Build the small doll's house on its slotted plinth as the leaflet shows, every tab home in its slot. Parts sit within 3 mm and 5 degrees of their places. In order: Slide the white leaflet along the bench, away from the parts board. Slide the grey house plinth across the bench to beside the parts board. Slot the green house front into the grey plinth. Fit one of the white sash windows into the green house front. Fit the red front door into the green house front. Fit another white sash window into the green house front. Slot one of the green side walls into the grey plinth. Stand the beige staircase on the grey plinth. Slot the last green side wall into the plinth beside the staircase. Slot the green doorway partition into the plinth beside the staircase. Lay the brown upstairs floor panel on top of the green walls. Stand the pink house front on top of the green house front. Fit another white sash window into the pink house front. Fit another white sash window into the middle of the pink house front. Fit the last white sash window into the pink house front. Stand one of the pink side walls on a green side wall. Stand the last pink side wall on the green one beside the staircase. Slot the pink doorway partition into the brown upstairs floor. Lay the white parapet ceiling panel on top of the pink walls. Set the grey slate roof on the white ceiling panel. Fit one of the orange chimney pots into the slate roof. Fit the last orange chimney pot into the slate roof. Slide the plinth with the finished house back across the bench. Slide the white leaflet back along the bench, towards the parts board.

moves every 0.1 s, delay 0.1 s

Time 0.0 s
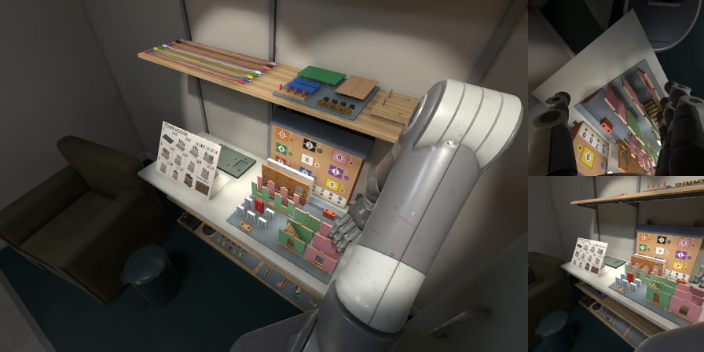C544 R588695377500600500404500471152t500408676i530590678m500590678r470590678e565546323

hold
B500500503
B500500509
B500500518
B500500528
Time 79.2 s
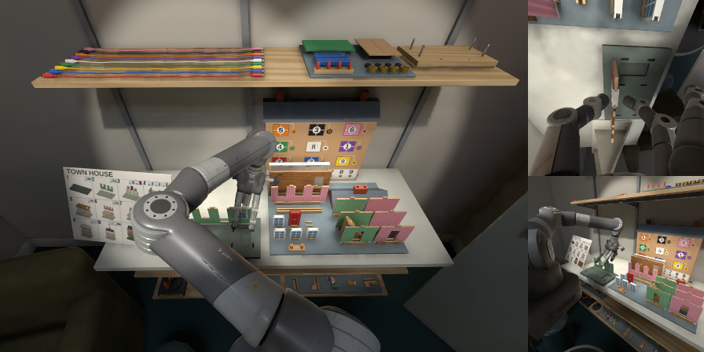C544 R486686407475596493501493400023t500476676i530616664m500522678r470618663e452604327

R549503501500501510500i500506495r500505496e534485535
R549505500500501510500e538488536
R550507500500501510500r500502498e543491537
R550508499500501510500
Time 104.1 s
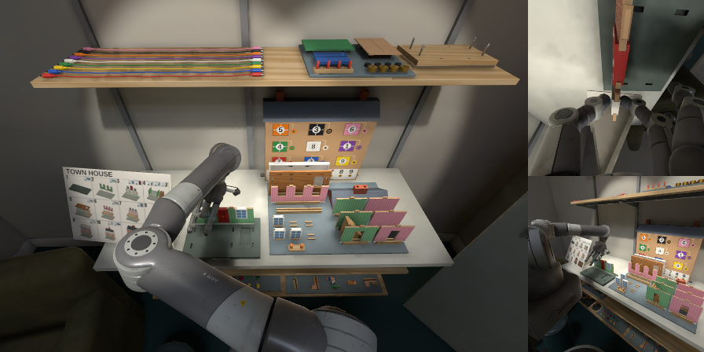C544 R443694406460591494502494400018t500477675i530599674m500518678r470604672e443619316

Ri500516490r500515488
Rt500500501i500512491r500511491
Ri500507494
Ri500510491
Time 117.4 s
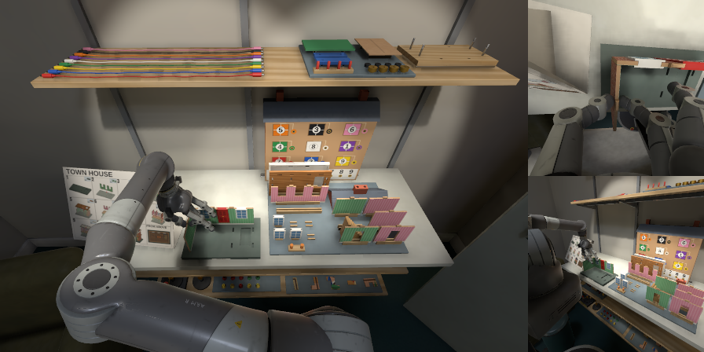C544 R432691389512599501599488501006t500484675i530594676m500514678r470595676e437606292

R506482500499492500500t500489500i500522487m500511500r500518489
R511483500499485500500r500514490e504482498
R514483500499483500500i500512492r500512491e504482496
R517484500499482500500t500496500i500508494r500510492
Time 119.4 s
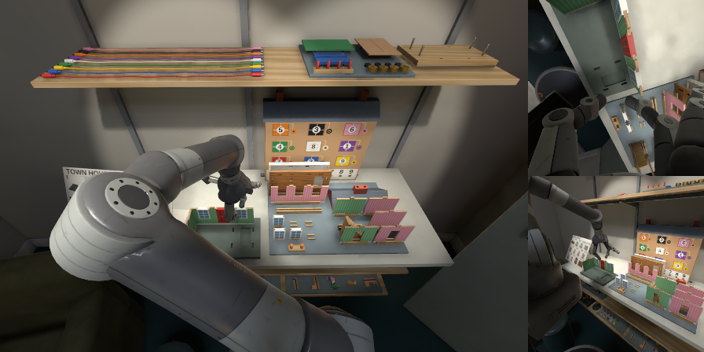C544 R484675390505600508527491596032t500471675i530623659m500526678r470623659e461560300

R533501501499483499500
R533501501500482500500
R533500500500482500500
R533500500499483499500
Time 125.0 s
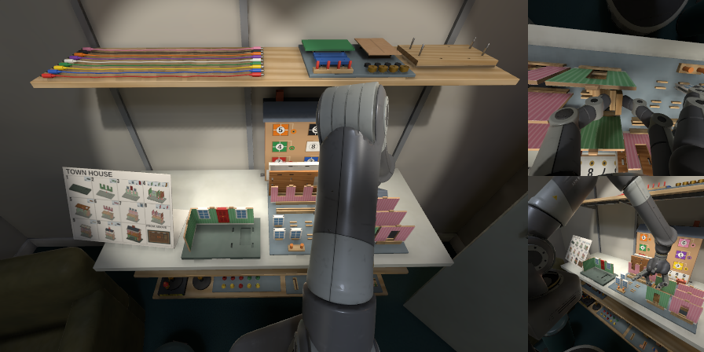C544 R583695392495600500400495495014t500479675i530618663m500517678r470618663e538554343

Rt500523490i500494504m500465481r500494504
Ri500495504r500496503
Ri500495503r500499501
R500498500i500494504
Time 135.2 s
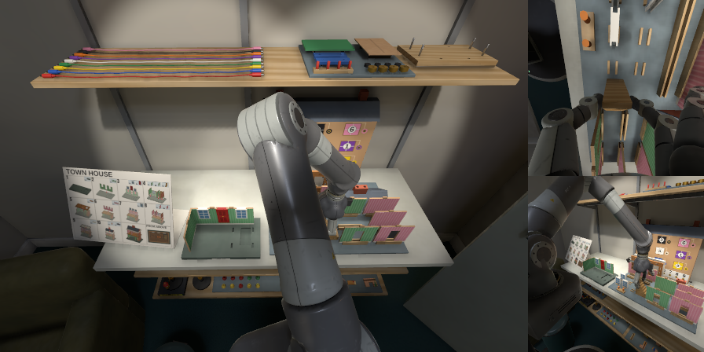C544 R562700392500600504499496600035t500469676i530620661m500528678r470624658e506562346

Rt500524491i500494505m500465485r500492506
Ri500493505r500492506
Rt500523492i500494504r500492506
Ri500496503r500492505
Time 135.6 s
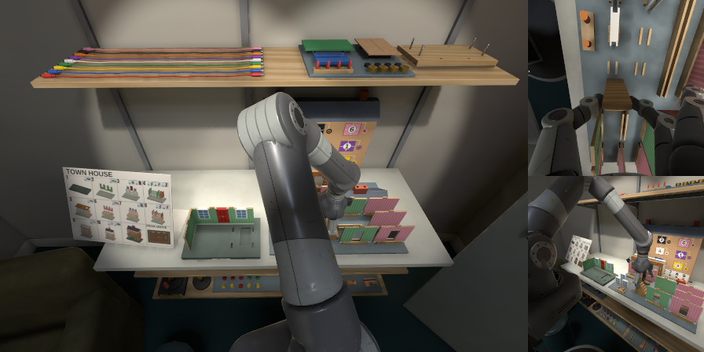C544 R562700392500600504499496600033t500470675i530612667m500527677r470614666e506562346

Ri500495503r500492505
Rr500492505
R500498500i500498501r500492504
R499494500500501500500i500497501e494500497
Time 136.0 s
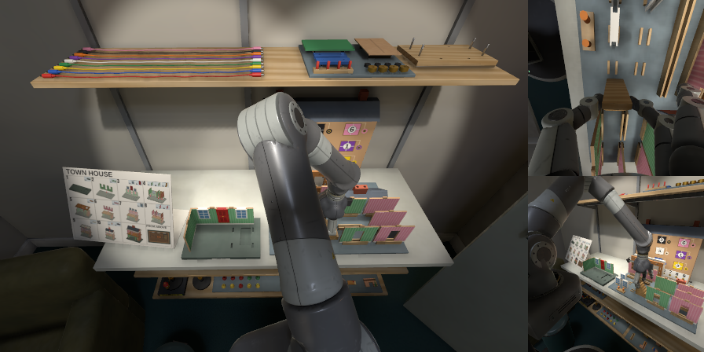C544 R562700392500600504499496600033t500470675i530606671m500527677r470605672e506562346

R493484499499507500500i500496502r500496502
R487474498499514500500i500496502r500496502
R483469497500517501500i500495503r500496502
R481470496499517501500
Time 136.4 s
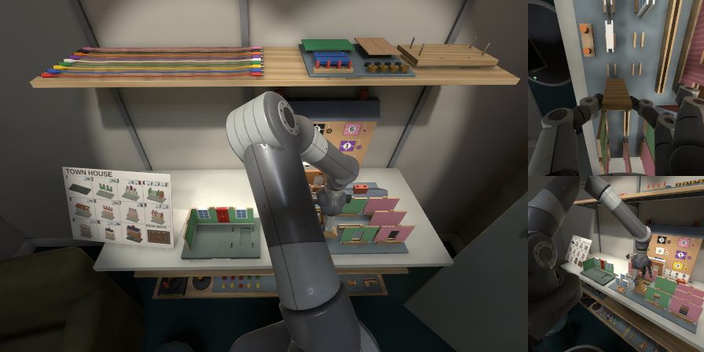C544 R558691392500600503513497599033t500470675i530602673m500527677r470597675e499557339

R480473496499517501500
R477476497499518501500
R474480497499518501500e476498483
R472485496499517501500e475501484
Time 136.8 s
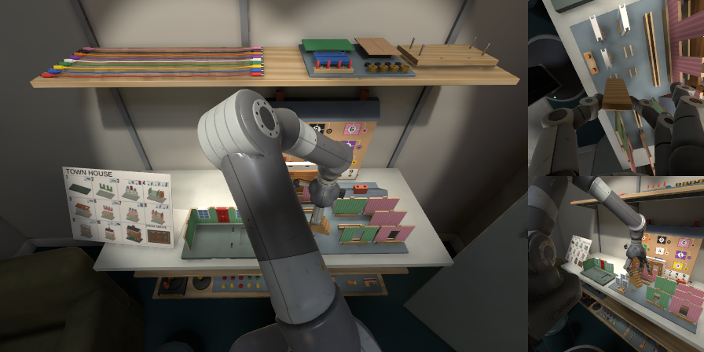C544 R548679390499600503540498592033t500470675i530598675m500527677r470595676e489554330

R469491496499517502500e476503483
R467494496499517502500e477505483
R465496497499517502500
R463498497499517502500
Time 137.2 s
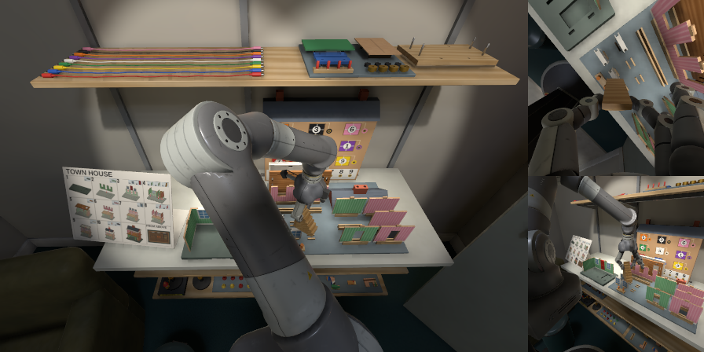C544 R536675389498600502561499580033t500470675i530598675m500527677r470595676e481555324

R463501497499517502500
R463503497499517502500
R465505497500517501500
R465507498500517502500e475516486
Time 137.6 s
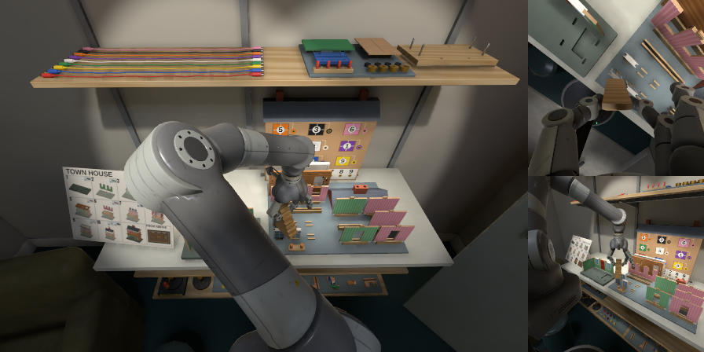C544 R519676387496600502580502560033t500470675i530598675m500527677r470595676e471559317

R466511498500517502500
R468514499500517501500
R470517500500517502500
R471520500500517502500
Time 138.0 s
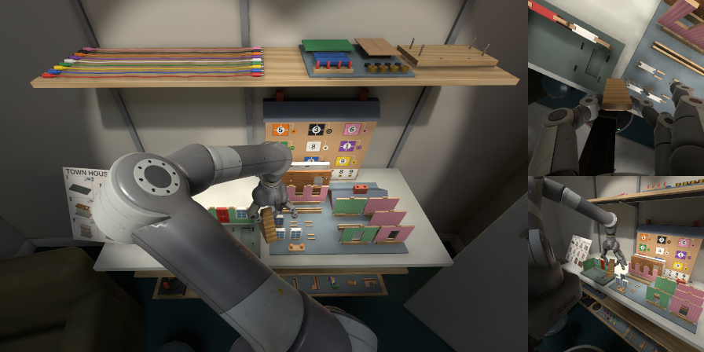C544 R504681387495600503593503537033t500470675i530598675m500527677r470595676e459567310

R472522501500517501500
R473521501500517501500
R477518501500514501500
R483515501500511501500e488520495
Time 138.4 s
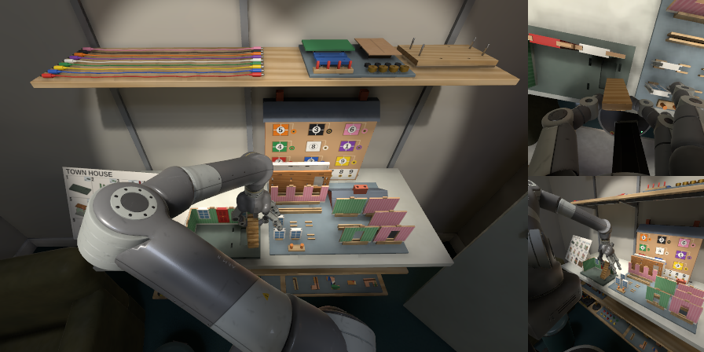C544 R491690387494600504599505510033t500470675i530598675m500527677r470595676e451578307

R491508500e493512496
R498502500
hold
hold
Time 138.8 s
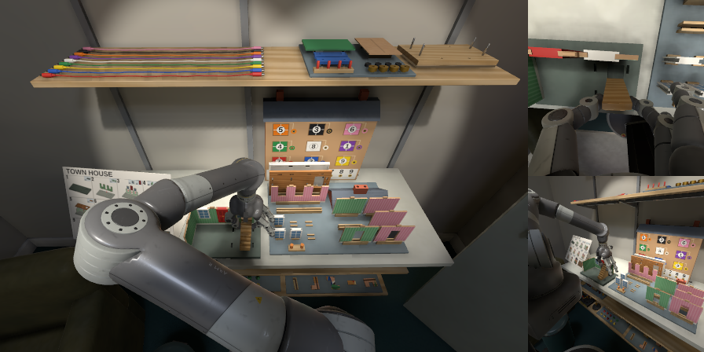C544 R486694387494600505600506501033t500470675i530598675m500527677r470595676e447584305

hold
hold
hold
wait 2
R500501508
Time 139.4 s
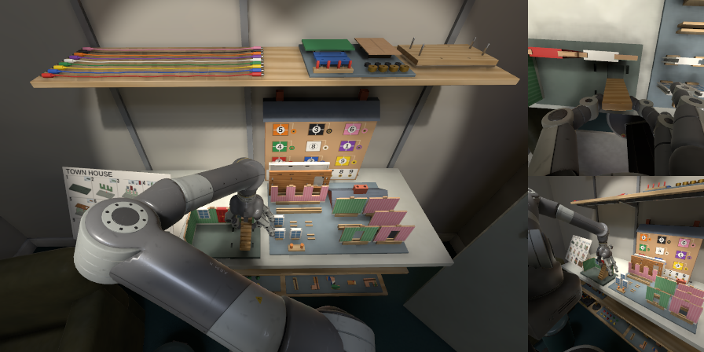C544 R486694387494600505600506501033t500470675i530598675m500527677r470595676e447584305

R500502516499501501500
R500503519
R499503517
R499504509
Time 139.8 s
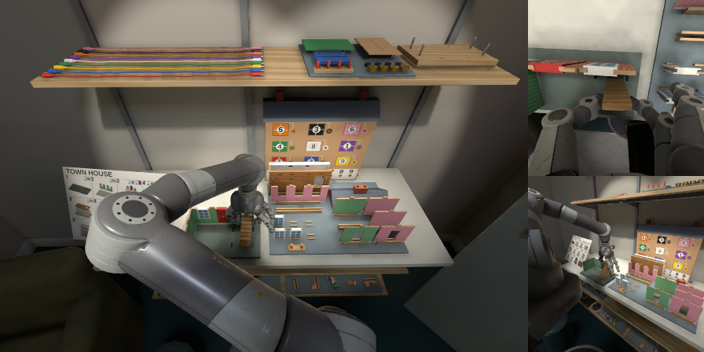C544 R486695393493600504600507500033t500470675i530598675m500527677r470595676e449585311

R500505502
R501504499
R502501498
R502499498
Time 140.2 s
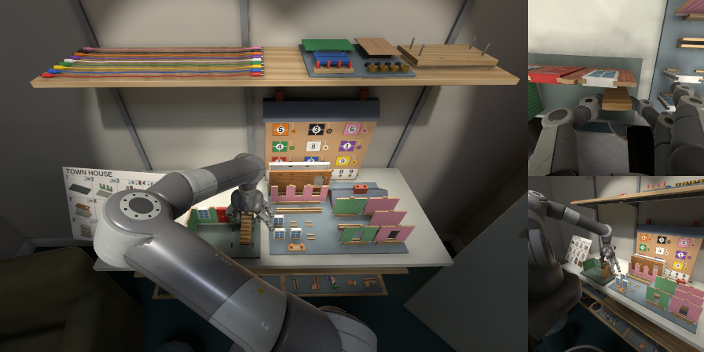C544 R486697395493600504600507500033t500470675i530598675m500527677r470595676e449587313

R501499499
R499501500499500498500
R497502501498500496500
R496502502497500495500
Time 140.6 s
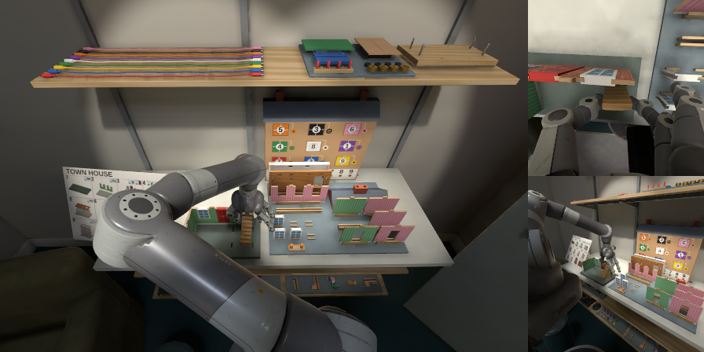C544 R486697395494600503600506500033t500470675i530598675m500527677r470595676e449587313

R497502502498500495500
R498502502498500496500
R498502502
R498503502499500498500
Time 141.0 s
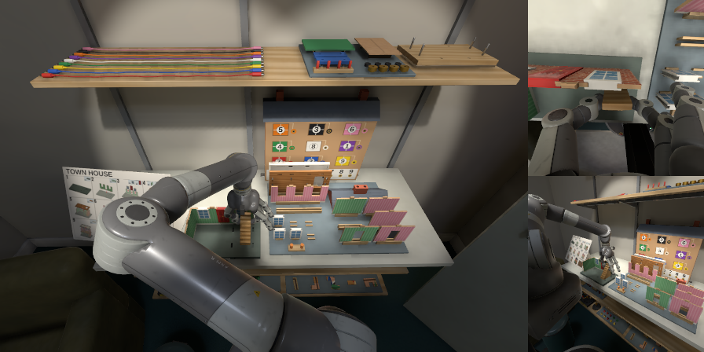C544 R485698396501600500600499500033t500470675i530598675m500527677r470595676e447591313

R498503501499499498500
hold
hold
hold
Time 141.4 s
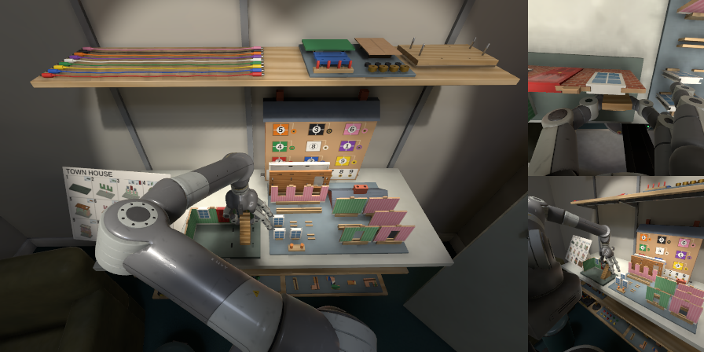C544 R484699396503600498600497501033t500470675i530598675m500527677r470595676e447593313

R500501500
R500503500
hold
hold
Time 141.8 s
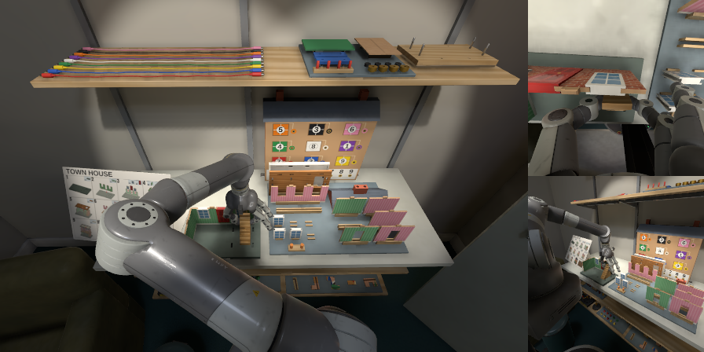C544 R484700396503600499600497501034t500470675i530598675m500527677r470595676e447593313

Rt500518494m500473490
R500500500t500506499m500491498
Rt500499500m500501500
R500498500t500498500m500502500
R500491500t500497500m500503500
R500482500t500496500m500503500
R500474500t500494500i500513492m500506500r500514492e501488493
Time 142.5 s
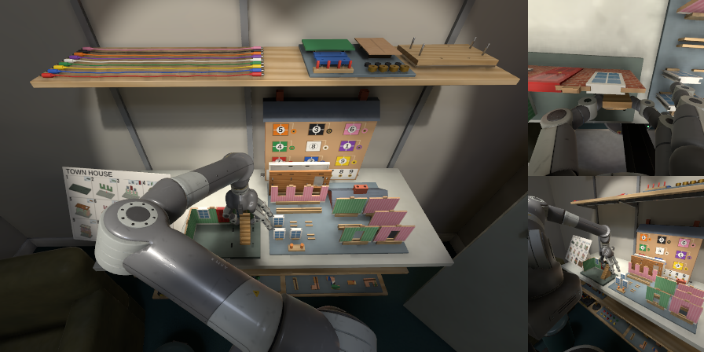C544 R484697396503600499600497501040t500467676i530598675m500530678r470595676e447590312

R502472500500499500500t500504500i500526481m500496500r500530480
R512478501500493499500t500511500m500488500
R524486502500486499500m500488500
R533490504501483500500t500501500m500499500
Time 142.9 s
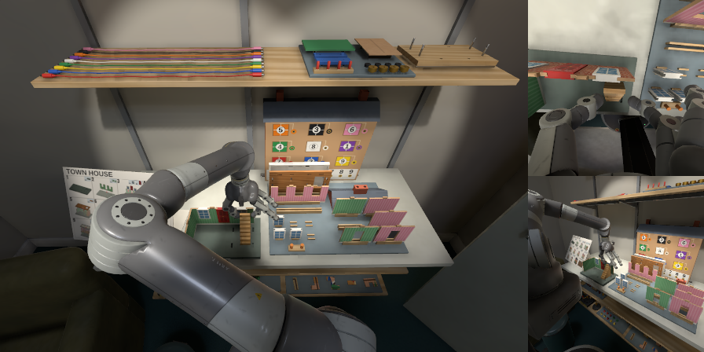C544 R487687396504600499600496505037t500468676i530619662m500529678r470619662e449586311

R537491505501483500500t500507498i500500501m500490497r500499501
R539493505500483500500t500503500i500501500m500497500r500501500
R541495505500482499500e520484518
R543496506501482499500t500499501m500501501e521486518
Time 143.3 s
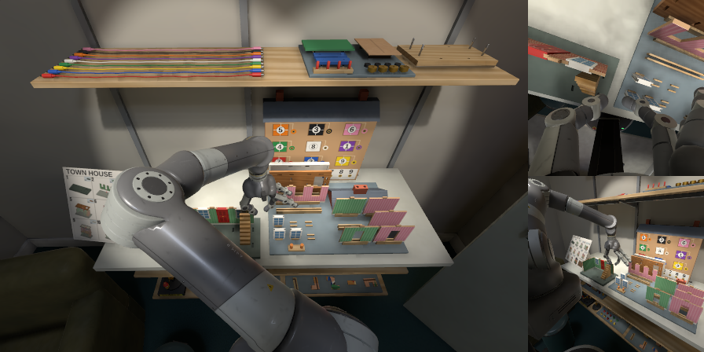C544 R505683399504600501594496535019t500476675i530625657m500519677r470625657e459575319

R544496506501483499500t500508497i500498502m500486495r500497503e524485519
R545496507501483499500t500502500i500501499m500500501r500500499e527485520
R546497507501483499500t500505499i500500499m500494498r500499500e528486521
R545498507501483499500t500498502i500502498m500507503r500502498e530488521
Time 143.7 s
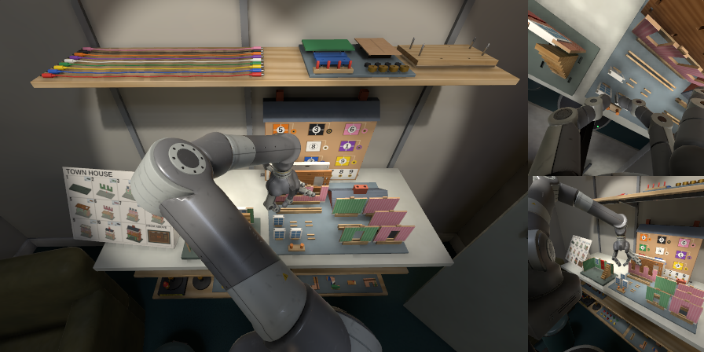C544 R522682401504600504582494557010t500480674i530623659m500513676r470623659e468569326

R545497507501483499500i500503497m500505501e532489520
R546497507501483500500t500498501e533490519
R546498508502483500500
R545499508502483499500
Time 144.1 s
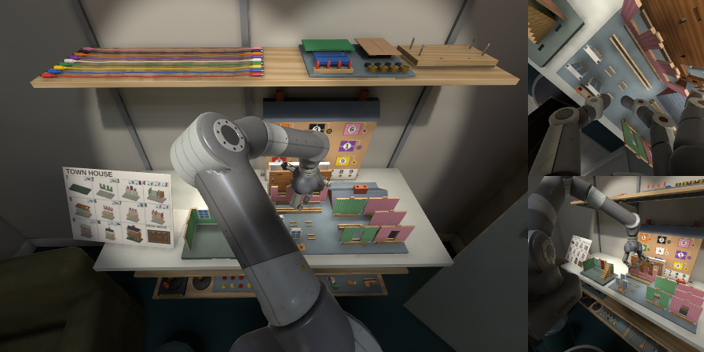C544 R543681404503600506564494576017t500478676i530622659m500519678r470625657e483564335

R544498508501483499500
R545499509501482499500
R545500510501482499500e536501517
R544502511501483499500e534505517
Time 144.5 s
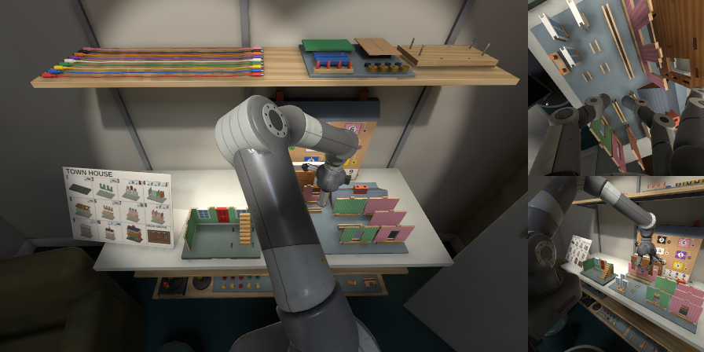C544 R563680408502600508540492591018t500478676i530622659m500520678r470625657e500561343

R542504512501483499500e536507517
R541506514500483499500
R539508514500484499500
R530508512500487499500
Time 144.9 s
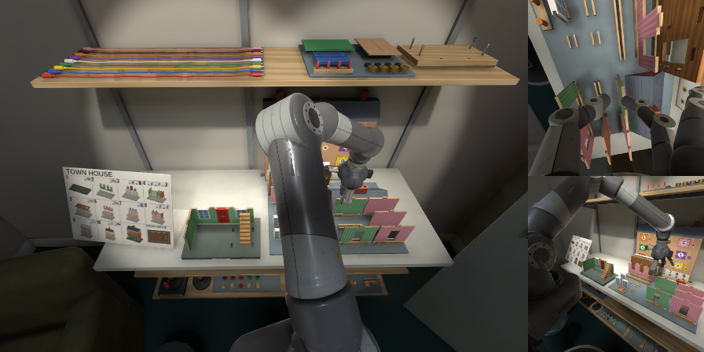C544 R584683414500600508511492599018t500478676i530622659m500520678r470625657e520566353

R521506509501491499500
R510503505501495500500
R503500502
hold
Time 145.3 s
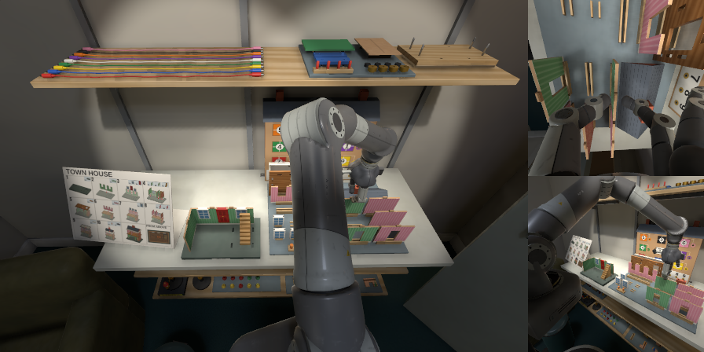C544 R592685417500600509499491600018t500478676i530622659m500520678r470625657e526569355

hold
hold
hold
hold
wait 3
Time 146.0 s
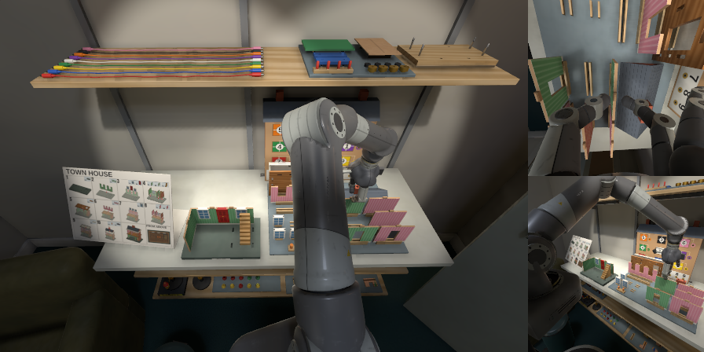C544 R592685418500600509499491600018t500478676i530622659m500520678r470625657e527569355

R500509500
R500517500500500499500
R500519500
R500516500
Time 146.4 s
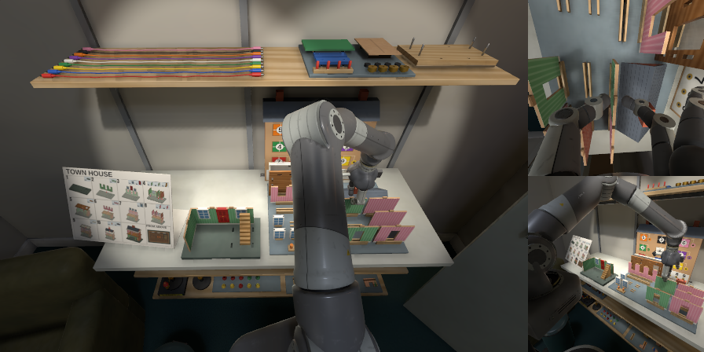C544 R592690418500600509499491600018t500478676i530622659m500520678r470625657e527570356

R500509500
hold
hold
Rt500504500i500503498m500496500
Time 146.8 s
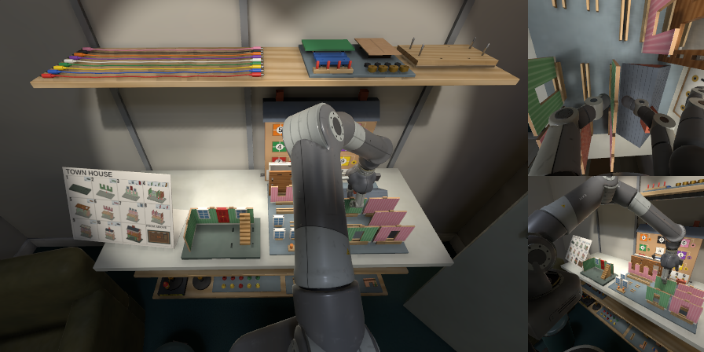C544 R592693418500600509499491600018t500478676i530622659m500520678r470625657e527573358

Rt500505500
Rm500495500
Rt500505500m500495500
Rt500505500m500495500
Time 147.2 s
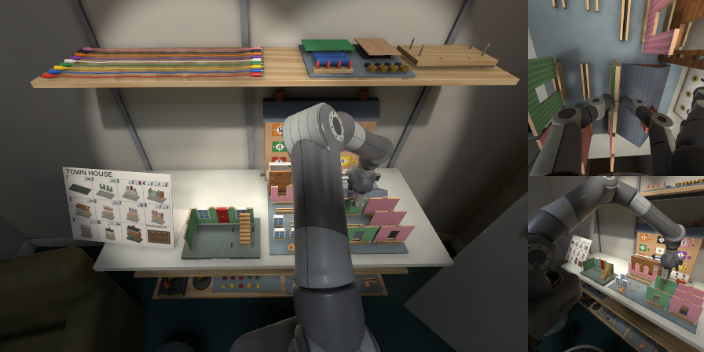C544 R592693418500600509499491600009t500483676i530624657m500515678r470625657e527572358

Rt500505500m500495500
Rt500505500m500495500
Rt500504498i500499501m500494497r500499501
Rt500512494i500494505m500481490r500494505
Rt500519489i500493506m500469482r500493506
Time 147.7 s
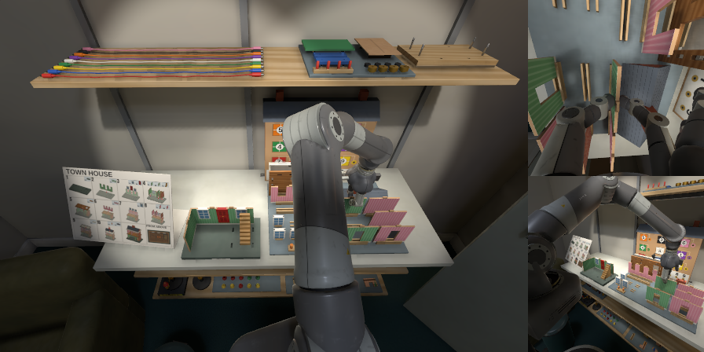C544 R592693418500600509499491600002t500486676i530624657m500512679r470625657e527572358

Rt500521489i500492506m500467481r500492506
Rt500521489i500492506m500467481r500492506
Ri500492506r500492506
Ri500492505r500492505
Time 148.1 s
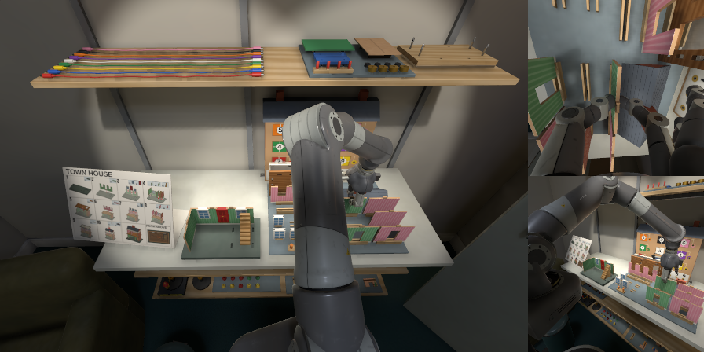C544 R592693418500600509499491600000t500488675i530616664m500511677r470616664e527572358

Ri500492505r500492505
R500498500i500492505r500492505
R500489500i500492505r500492505e496498499
R498479499499501500500i500492505r500492505
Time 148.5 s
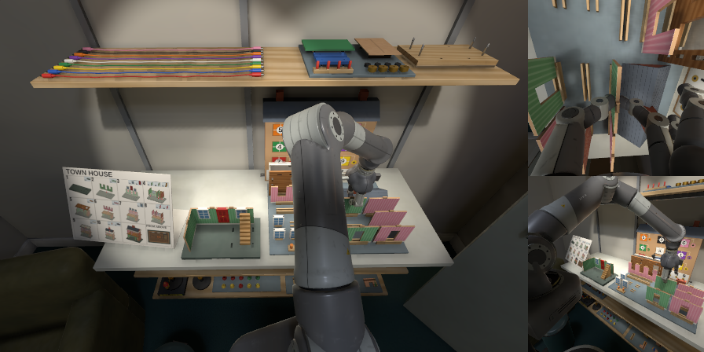C544 R592693418500600509499491600000t500488675i530606670m500511677r470606670e527572357

R487476495499507500500i500492504r500492504
R476477492499514500500
R467480489499517501500
R462482488499517501500i500498501r500497501
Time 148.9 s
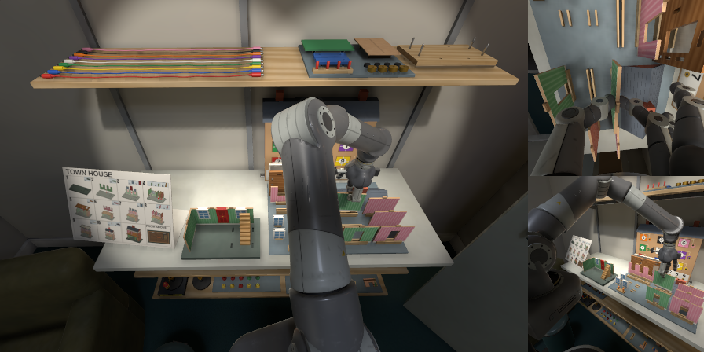C544 R587683416501600508510492599000t500488675i530597675m500511677r470597675e520567354

R459485487499517500500e461490482
R456487487499518500500e459494482
R454490487499518501500e462495480
R454491487499517501500e463496478
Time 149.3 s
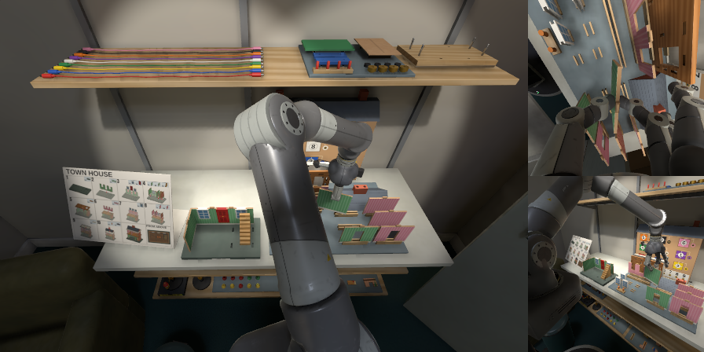C544 R569676410503600507537492593000t500488675i530595676m500511677r470594676e503562345

R454492486498517501500e464497477
R452492486498517501500e464499476
R452493486499517501500e464501474
R453495486499517501500e466503474
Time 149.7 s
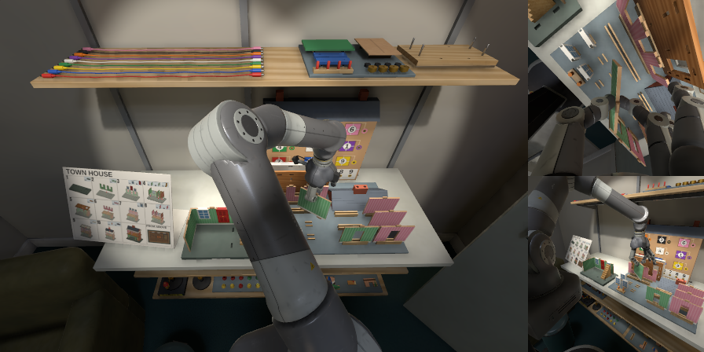C544 R545672403503600505563494577000t500488675i530595676m500511677r470594676e482560331

R454496486499517501500e468506474
R454497486499518501500e468508473
R455499486499518501500e469510474
R458502486499517500500
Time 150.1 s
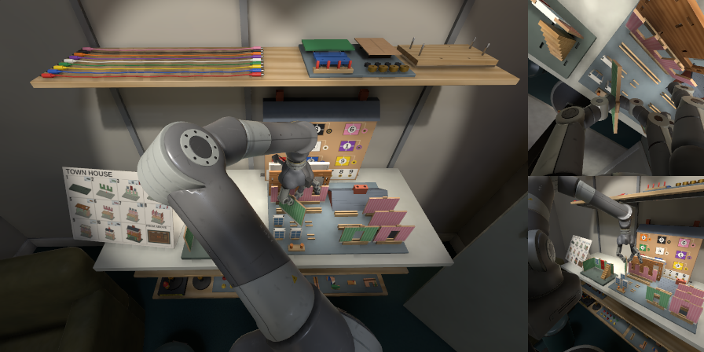C544 R524670397504600504582495557000t500488675i530595676m500511677r470594676e467564319

R461507486499517500500
R463512486500517500500
R467517487500517499500
R470521487500517498500
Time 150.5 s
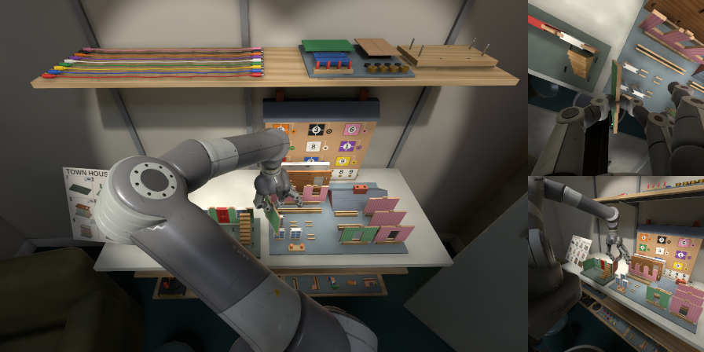C544 R507674391505600502594494533000t500488675i530595676m500511677r470594676e455572308

R473525487500517498500e475533483
R476526487500516498500
R480523490500514499500
R486517493500510499500
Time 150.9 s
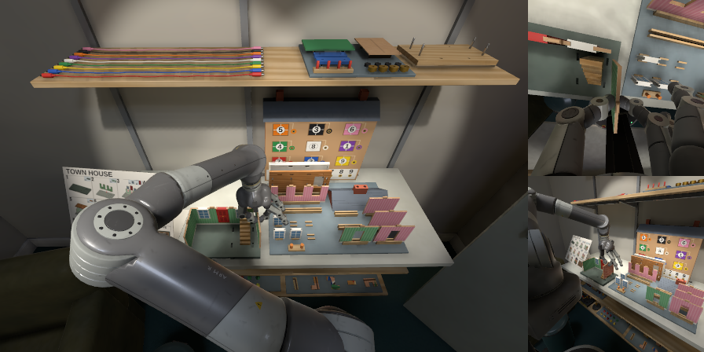C544 R496684386509600501599491510000t500488675i530595676m500511677r470594676e447583302

R493509496500505499500
hold
R500499500500500501500
hold
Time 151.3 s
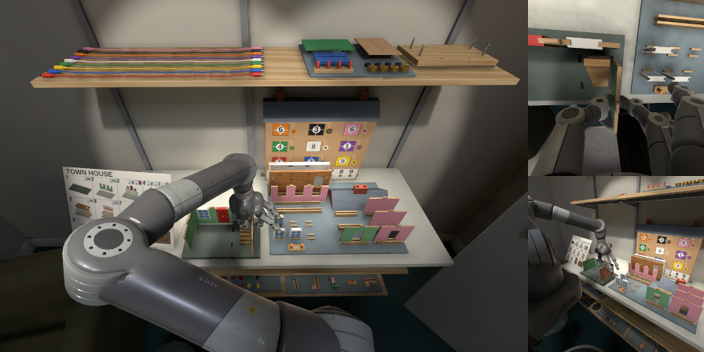C544 R492689384511599500599489500000t500488675i530595676m500511677r470594676e443589300

hold
R500500500
hold
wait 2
R500502506
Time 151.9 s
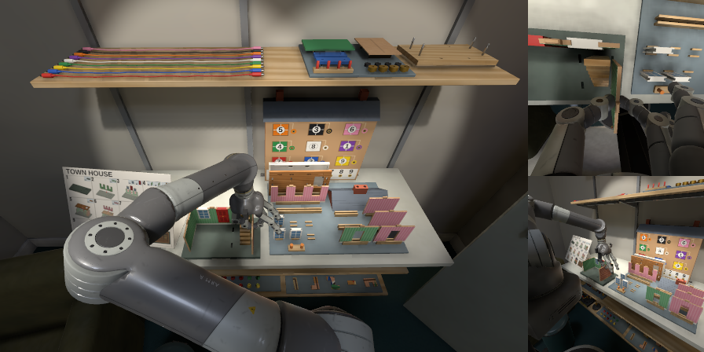C544 R492689384510600500600490500000t500488675i530595676m500511677r470594676e443588300

R500504511500500499500
R499504513
R499504511
R500505507
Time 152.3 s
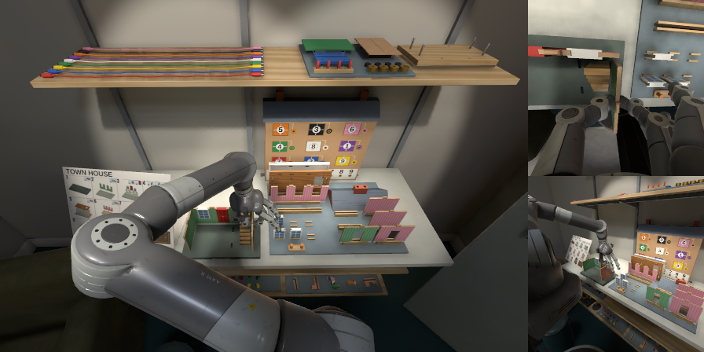C544 R492690388511599500599489500000t500488675i530595676m500511677r470594676e444591304

R500506503
R500503500
R500501499
hold
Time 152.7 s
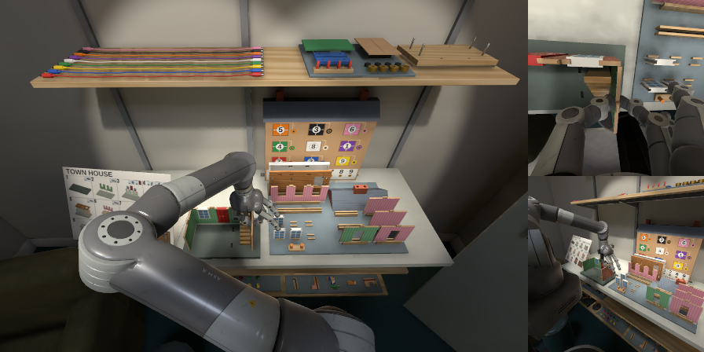C544 R492692390511599500599489500000t500488675i530595676m500511677r470594676e444592305

hold
R500503500
R500506500
hold
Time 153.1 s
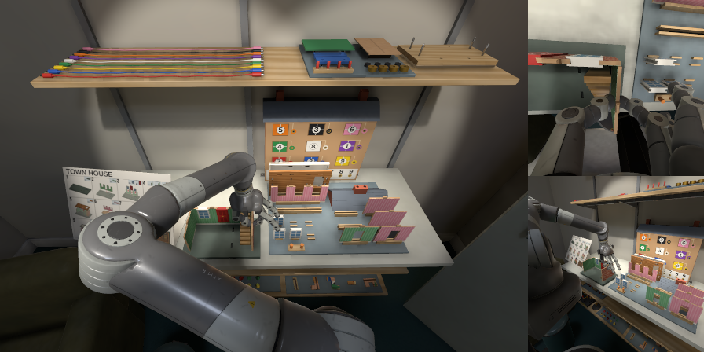C544 R492693390511599500599489500000t500488675i530595676m500511677r470594676e444592305

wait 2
Rt500510496m500482492
R500500500t500501500m500499500
Rt500498500m500501500
R500500500t500497500m500502500
R501495500t500497499m500503499
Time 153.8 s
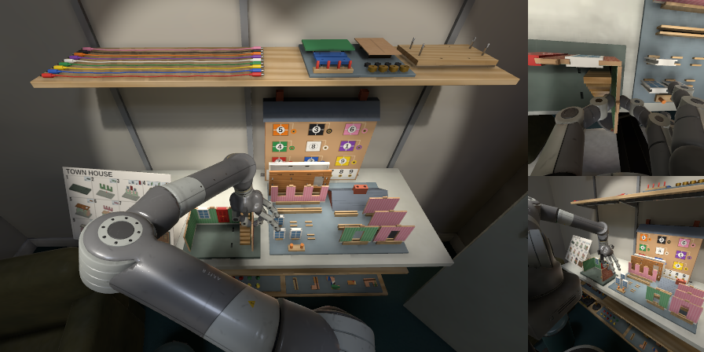C544 R492693390511599500599489500004t500486675i530595676m500513678r470594676e444592305

R501490500t500494500i500508496m500506500r500509496
R500485500t500493500i500517491r500517491
R501482500500498499500t500495501i500520488r500517491e501492495
R506480499500492500500i500519487r500516489e504486496
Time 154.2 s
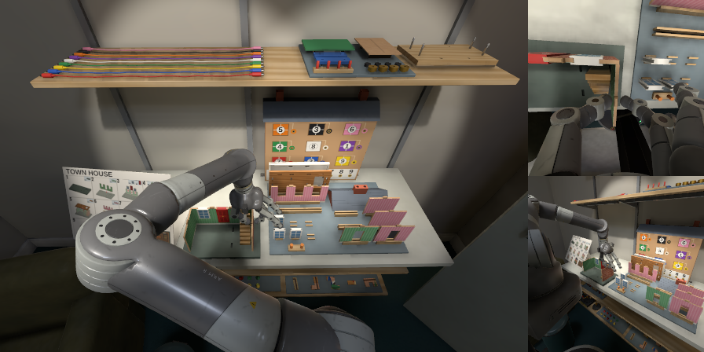C544 R492688390511599500599489501014t500480675i530606671m500518678r470605671e444590305

R513479498500486501500m500501500r500514489
R522483498499483501500i500509492r500512491
R528488498499483500500i500505495
R533492498500483500500i500504497r500504497
